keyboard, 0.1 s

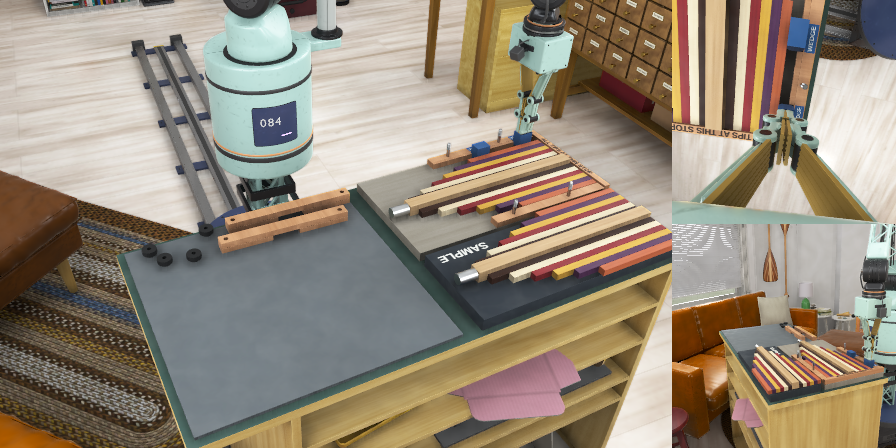R 461 840 1486, 0 100 0, -44 0 90, 0. Camera 927, 0 61 79, 100 0 0

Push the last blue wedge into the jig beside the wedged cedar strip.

> f3
